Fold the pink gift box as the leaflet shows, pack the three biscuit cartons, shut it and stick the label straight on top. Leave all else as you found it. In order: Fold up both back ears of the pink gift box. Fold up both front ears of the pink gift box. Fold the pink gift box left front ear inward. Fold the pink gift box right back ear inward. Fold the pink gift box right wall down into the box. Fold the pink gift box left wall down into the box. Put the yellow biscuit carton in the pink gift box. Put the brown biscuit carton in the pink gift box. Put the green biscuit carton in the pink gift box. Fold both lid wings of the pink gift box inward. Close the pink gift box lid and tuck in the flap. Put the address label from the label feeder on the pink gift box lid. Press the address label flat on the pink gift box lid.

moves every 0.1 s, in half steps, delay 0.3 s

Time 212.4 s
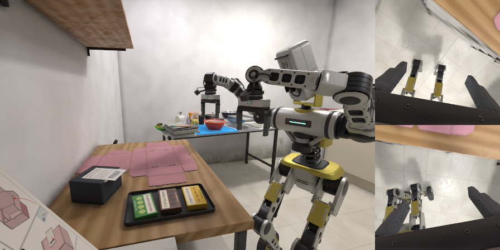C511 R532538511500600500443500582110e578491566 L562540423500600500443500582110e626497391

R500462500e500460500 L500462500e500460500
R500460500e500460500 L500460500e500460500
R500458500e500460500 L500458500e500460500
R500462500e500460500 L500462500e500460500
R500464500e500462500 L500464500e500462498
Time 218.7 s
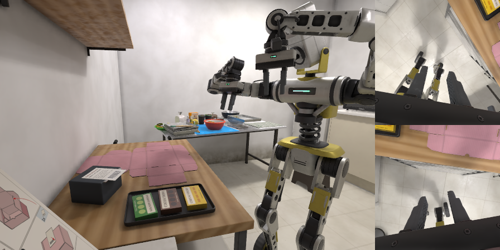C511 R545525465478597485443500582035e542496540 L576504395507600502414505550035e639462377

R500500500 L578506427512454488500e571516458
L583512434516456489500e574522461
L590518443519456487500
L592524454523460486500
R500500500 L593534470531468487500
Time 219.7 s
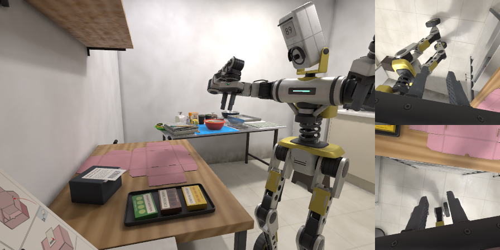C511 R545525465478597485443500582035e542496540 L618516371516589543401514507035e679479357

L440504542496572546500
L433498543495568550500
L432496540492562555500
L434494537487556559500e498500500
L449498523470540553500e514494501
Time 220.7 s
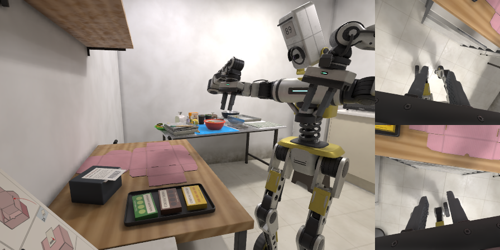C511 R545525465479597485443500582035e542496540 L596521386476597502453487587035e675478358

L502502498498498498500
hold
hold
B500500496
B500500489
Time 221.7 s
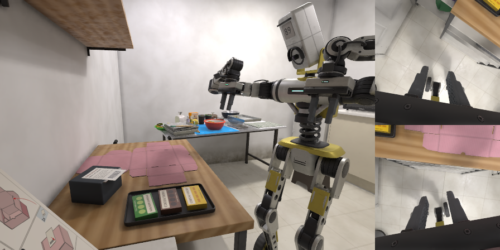C511 R544525471478597487448500585035e545496545 L597525386478597487448500585035e671477357

B500500445
B500500439
B500500434
B500500430
R500500502 B500500426
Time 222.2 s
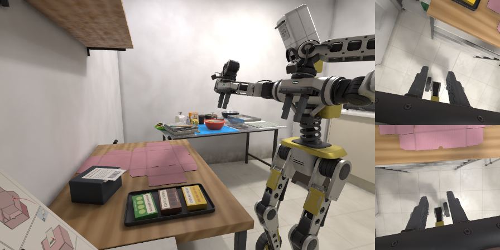C511 R545525496475597492468500595035e560496566 L577525401476597492468500595035e646477356

B500500423
B500500421
B500500419
B500500418
B500500418
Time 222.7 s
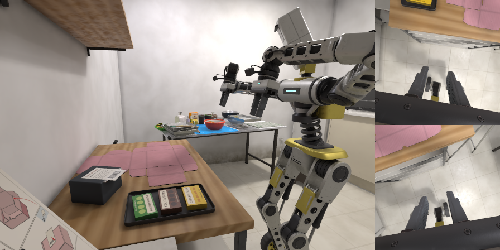C511 R553525524474597498493500600035e588496590 L559525424474597498493500600035e611477364

B500500419
B500500420
B500500422
B500500426
B500500430
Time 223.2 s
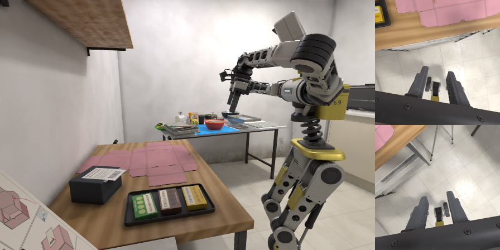C511 R571525554475597506524500597035e625496605 L547525456475597506524500597035e578477383

B500500434
B500500439
B500500445
B500500451
R498500498 B500500457
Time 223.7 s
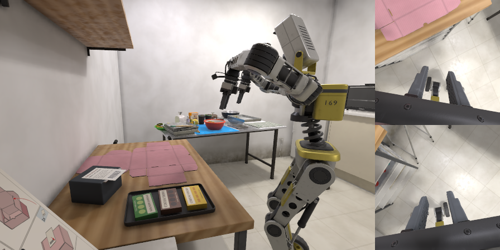C511 R593525573477597513549500587035e659496608 L544525486478597512549500587035e555477407

B500500465
B500500472
B500500480
L500500498 B500500488
R498500500 L498500498
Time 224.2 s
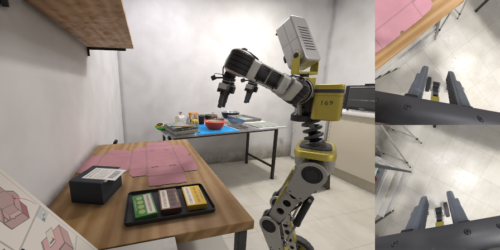C511 R609525582480597516562500578035e678496606 L546525503480597516562500578035e545477423

B503500505
B509500516
B515500526
R496500499500498500500 L498502500 B520501536
R498500500 B525501544
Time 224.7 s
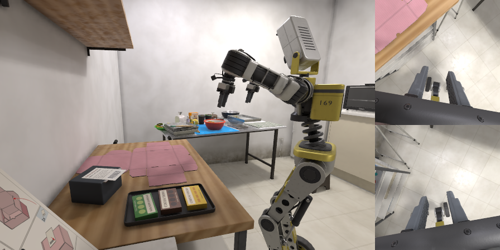C511 R607525582479596516562500579035e677496607 L545525503479597516562500579035e543477424

B529501552
L498500500 B533502560
R498500500 B537503567
B540503572
B542503575
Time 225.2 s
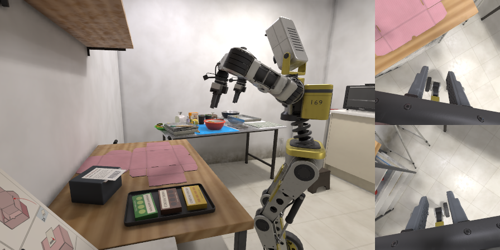C511 R577525580477596512546500589035e642496617 L531525491477597512547500588035e544477412

B543503577
L500500498 B544503579
B544503579
B543503577
R500500498 B541503574
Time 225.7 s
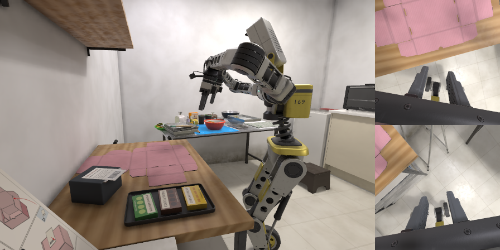C511 R532525565474597505519500598035e583496619 L513525467475597505519500598035e548477395

B539503570
B536502565
B532502559
R502500502 B528501551
L502500502 B523501542
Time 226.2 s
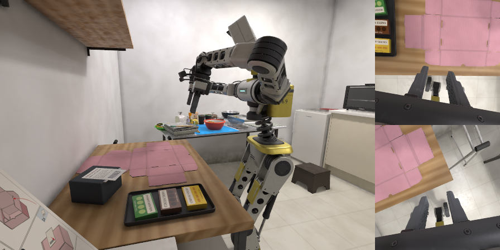C511 R494525539474597498491500600035e529496605 L503525439474597498492500600035e557477380

L500500502 B518500533
B513500524
R502500502 B508500514
L500498502
hold
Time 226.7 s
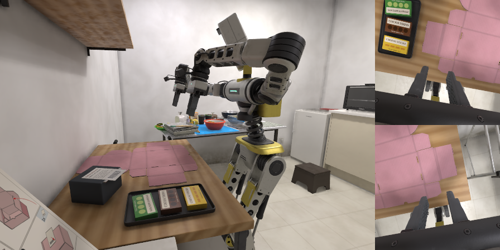C511 R478525521475597494476500597035e502496592 L501525424475597494477500597035e563477374

hold
hold
R500500500
hold
hold
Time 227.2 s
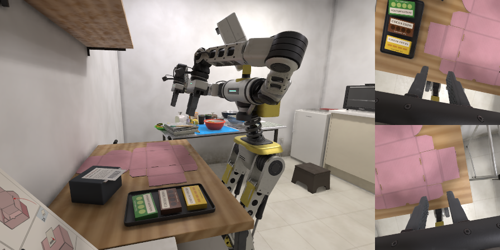C511 R477525521475596494475500597035e500496592 L501525424475597494476500597035e563477373

R457534490499500494500 L454534498503500494500
R412566482498500487500 L408568493508502491500
R396582479497500485500 L392582492508502489500
R406578481496500487500 L402578492508502489500e427530531
R416572483498500489500 L412572494508502491500e433528535
R419572485497500491500 L416572493507500493500
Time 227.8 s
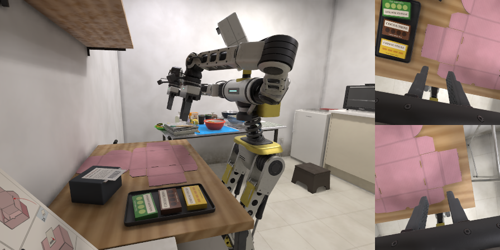C511 R465534518481598493475502597035e497502587 L488534423480598498476498597035e552481377

R426572484497500491500 L422572494507500493500
R433568486497500491500 L430568495507502493500
R443564488497500491500 L438564497505502495500
R449564489497500493500 L446562496505500495500
R455560490499500494500 L454560496505500495500
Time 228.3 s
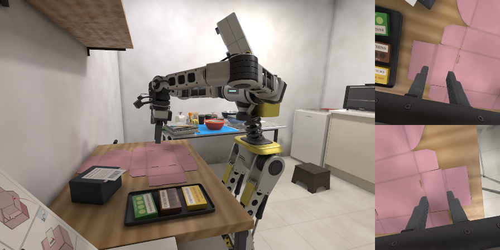C511 R442556513493599490476508597035e491510574 L464556421490599506477492597035e534491388

R461556491499500494500 L460558497505502497500
R469554492499500494500 L466554498503502496500
R476550496499500496500 L474552499503500496500
R482546497498500498500 L482548499503500496500
R489540496498500498500 L488540498502500498500
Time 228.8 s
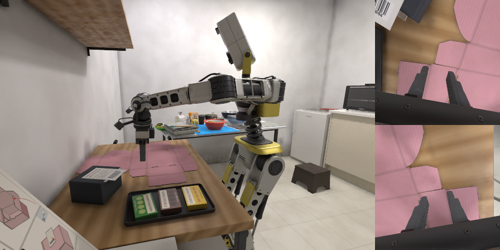C511 R430572511500599489477511597035e488516560 L451572420495599510478489597035e523504400

R494522497 L494522501
L498506500500500500500
L500500500
hold
R500502500 L500502500
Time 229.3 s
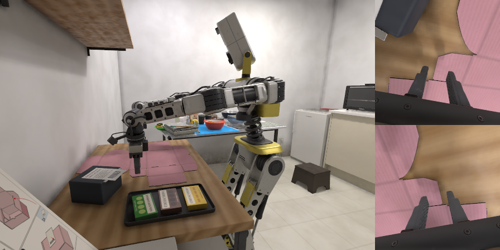C511 R428580510503599488477513596035e488519554 L449580420497599512477488597035e520510406

R499514496 L497514504
R499526494 L497526506
R499528494 L495528505
R499522494 L495522505
R499516494 L497516506
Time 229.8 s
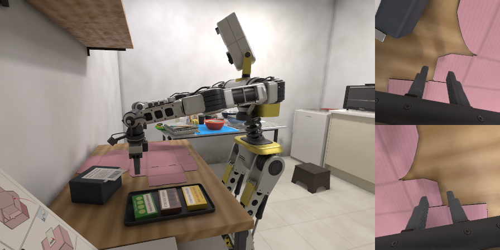C511 R427583509503599488477512597035e488520553 L448583421497599512477488597035e520512408

R498512498 L500510502
L500506502
hold
hold
R502504490 L498504510
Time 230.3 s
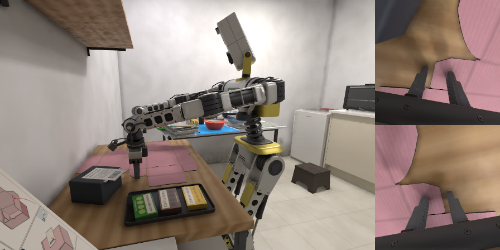C511 R427586509502599488477512597035e488522550 L448586421497599512477488597035e519514411

R504504480 L496504520
R507502475 L494502523
R506500479e497494491 L494500519e494494509
R503490486 L497492514
R503478486 L497480516
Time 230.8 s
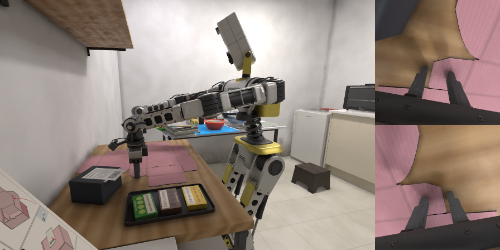C511 R428586506502599489477512597036e488522549 L447586424497599511477489597035e518514412

R505470485 L497470518
R506470481 L496470520
R506472479 L496472522
R506476481 L496476520506502501500
R500488498489500496500 L500488502512502502500
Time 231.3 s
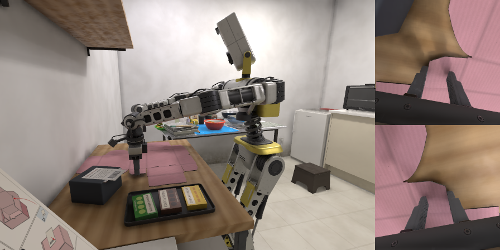C511 R428582505502599490477511597037e487519550 L447582425497599510477490597037e518511412

R495504517481500494500 L505506483518500503500
R494524521481500494500 L506524479519500506500
R498536512482500497500 L503534486517500505500
R503532494 L497528504512500502500
R503514486496500499500 L495514515
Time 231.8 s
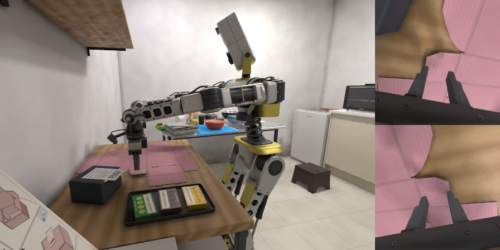C511 R428580507505598479478521595035e488519553 L447581423495598520478479595035e520512407

R503494484 L497496518
R505480483 L497482518
R506472477 L496474524
R507470471 L495472530
R509472463 L493472539
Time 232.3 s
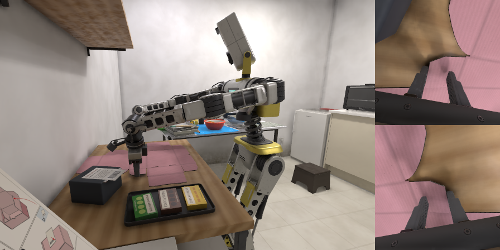C511 R428583506505597476478525594037e488521553 L447583424494597524477475594037e520514408

R511474453 L491474547e494478511
R510476455 L489476547
R512474457 L490474545
R513478453e496486477 L489478547
R511484449e496486469 L487486550
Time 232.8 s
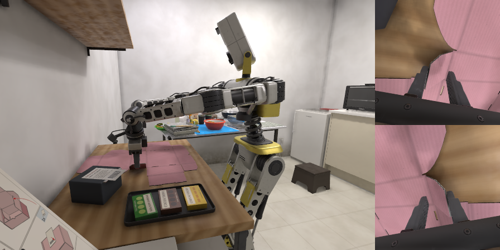C511 R429576498506597475478526594036e487518550 L445576431494597524478475594035e518509410

R511496449e498492465 L487496550
R511508451 L489506551
R511516453496500499500 L490518545504500501500
R509526459492500499500 L491528539508500501500
R508532469490500498500 L492534531509500504500
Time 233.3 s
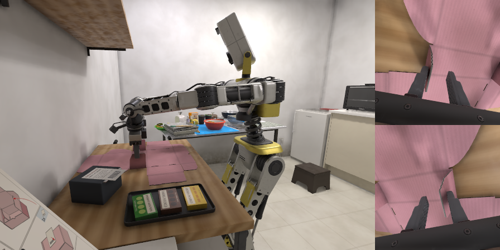C511 R433572485506597475478526594036e487516542 L442572445494597525478474594035e515508420

R506536477490500498500 L493536525509500504500
R503536482492500499500 L495536515508500501500
R502534490 L497532508
R501520496498500500500 L499520504502500500500
hold
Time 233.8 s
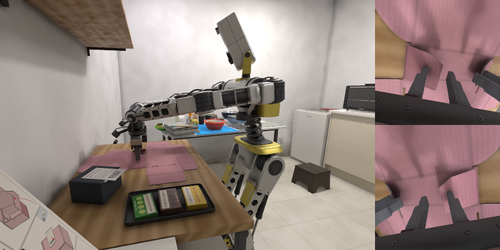C511 R435580476507594468478533592035e489521537 L440580454493594532479467592035e514515427

L500506500
hold
R500504500 L500502500
R500486500 L500482500498500500500
R502462502502500500500 L502460498496500499500
R515448509506500501500 L519448497496500499500
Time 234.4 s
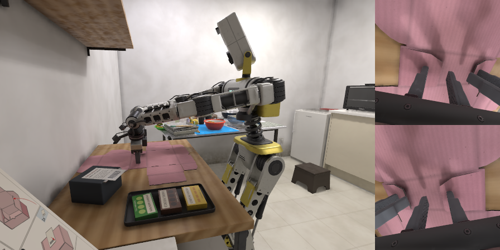C511 R435583476507594467478534592035e489522536 L440583454492594533479466592035e514516429

R532450516506500501500 L537450499496500499500
R541454522506500501500 L545454498494500499500e517454428
R552466536506500501500e498488577 L562464495494500497500e525452427
R568480551506500499500e506490591 L584480487494500497500
R576490561508500499500 L595492479492500497500
